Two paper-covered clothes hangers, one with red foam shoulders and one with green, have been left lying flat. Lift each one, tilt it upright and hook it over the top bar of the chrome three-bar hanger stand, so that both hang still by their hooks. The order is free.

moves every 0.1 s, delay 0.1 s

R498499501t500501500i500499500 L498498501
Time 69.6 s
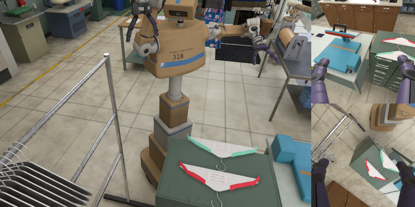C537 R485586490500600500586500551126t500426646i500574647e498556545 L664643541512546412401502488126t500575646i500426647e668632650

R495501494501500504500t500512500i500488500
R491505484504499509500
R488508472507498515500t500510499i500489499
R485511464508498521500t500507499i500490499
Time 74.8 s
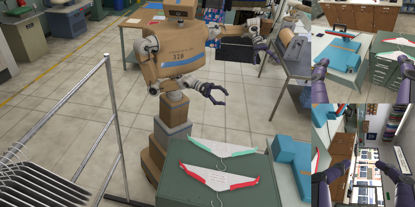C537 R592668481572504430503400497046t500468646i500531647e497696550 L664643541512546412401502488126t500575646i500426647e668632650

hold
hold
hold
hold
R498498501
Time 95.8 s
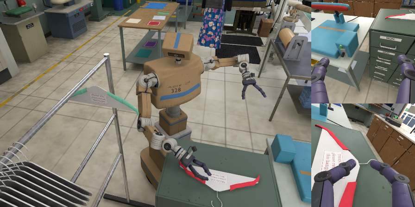C537 R564728402575531441449470420026t500478646i500521646e483725491 L664706540512546412401502488126t500575646i500426647e668695650

R526504494516509510500
R512501498508506507500
hold
hold
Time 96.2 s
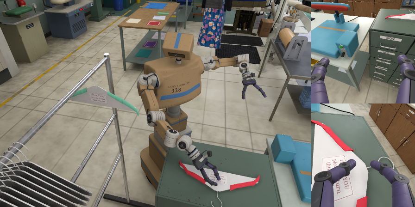C537 R574732399564550442444479420026t500478646i500521646e499708487 L664707541512546412401502488126t500575646i500426647e668695650

hold
hold
R499498502
R499504502
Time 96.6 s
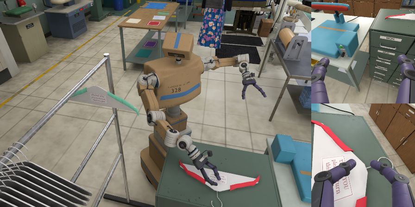C537 R574731399564550442444479420026t500478646i500521646e499708487 L664706541512546412401502488126t500575646i500426647e668695650

R499516502
R499522502
R499520502
R498513502
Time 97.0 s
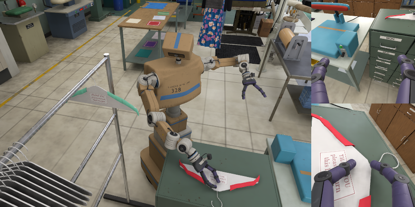C537 R574738399564550442444479420026t500478646i500521646e499710488 L664706541512546412401502488126t500575646i500426647e668695650

R498506502
R498506505
R500505512
R503505522t500496501
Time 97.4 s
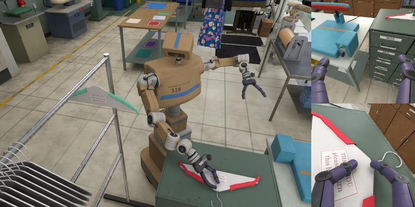C537 R574739400565549442444479420022t500482645i500521646e499712488 L664707541512546412401502488126t500575646i500426647e668695650

R506504533
R508504541t500491502
R510504545t500490503
R511504546t500489503e495526516
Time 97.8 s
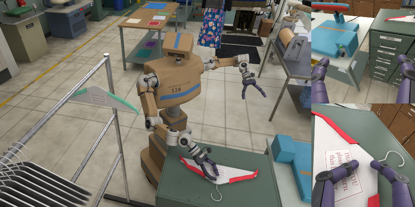C537 R577740414564549441443479420021t500484644i500521646e496725493 L664706541512546412401502488126t500575646i500426647e668695650

R511504546e497522515
R511504546t500489503e499521516
R511504546t500488504e501520517
R510504545e502517516
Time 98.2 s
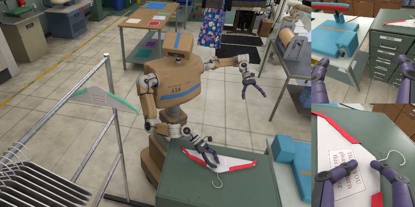C537 R582739432565549441443479420023t500481645i500521646e495735500 L664706541512546412401502488126t500575646i500426647e668695650

R510504545t500488503
R509505540t500489503
R507505532
R504505521t500489503
